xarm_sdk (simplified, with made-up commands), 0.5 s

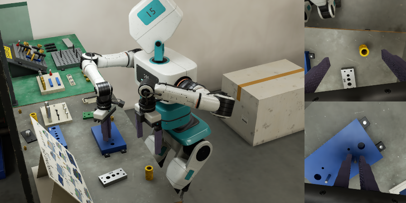R 423 74 906, 0 0 -100, 84 55 0, 18. L 362 347 1012, 0 0 -100, 0 100 0, 128. Base. Camera 1066 1481 1994, -47 -73 -51, -84 55 -2
right.set_servo_cartesian([423.4, 73.9, 906.3, 179.9, 0.2, 123.3])
right.set_gripper_position(122)
left.set_servo_cartesian([362.4, 347.1, 1011.9, -180.0, 0.0, 179.9])
left.set_gripper_position(850)
base.move(0.0, 0.0, 0.0)

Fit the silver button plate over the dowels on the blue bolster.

right.set_servo_cartesian([415.3, 31.1, 945.5, 180.0, 0.2, 123.3])
right.set_gripper_position(268)
left.set_servo_cartesian([450.5, 317.6, 965.3, -180.1, 0.4, 178.9])
left.set_gripper_position(556)
